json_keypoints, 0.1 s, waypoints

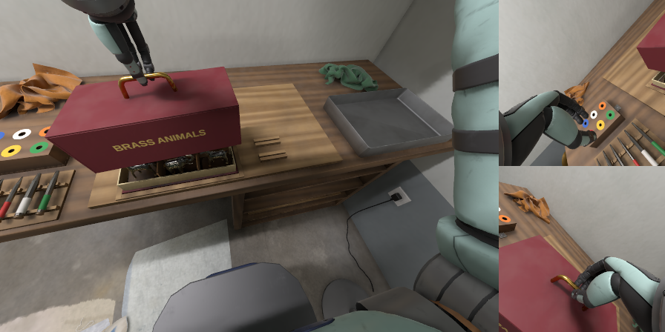R 488 72 247, 0 0 -100, 100 0 0, 3, tips 13 34 104, 18 50 104, 4 50 107. L 472 411 244, 0 0 -100, -100 1 0, 23, tips 12 -22 105, 18 -57 106, 3 -57 106. Base. Camera 201 -18 397, 51 -18 -84, -24 -97 6
{"right": {"points": [487.3, 71.9, 366.6, 476.0, 72.0, 246.6, 499.3, 72.0, 246.6], "thumb": [13.3, 34.2, 103.5], "index": [18.4, 50.3, 104.1], "middle": [3.8, 50.0, 106.8]}, "left": {"points": [472.2, 411.1, 363.7, 450.9, 411.1, 243.6, 493.7, 410.8, 243.7], "thumb": [12.4, -21.7, 104.6], "index": [18.1, -57.3, 105.8], "middle": [3.4, -57.2, 105.5]}, "base": [0.0, 0.0, 0.000]}

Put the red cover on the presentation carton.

{"right": {"points": [478.5, 62.4, 341.8, 476.5, 67.6, 221.5, 496.5, 67.4, 222.8], "thumb": [13.9, 43.5, 99.9], "index": [17.4, 45.2, 102.5], "middle": [3.5, 45.8, 105.0]}, "left": {"points": [472.5, 410.6, 363.8, 451.1, 410.6, 243.8, 494.3, 410.3, 243.9], "thumb": [12.5, -21.8, 104.6], "index": [18.0, -57.2, 105.8], "middle": [3.5, -57.4, 105.6]}, "base": [0.0, 0.1, 0.000]}
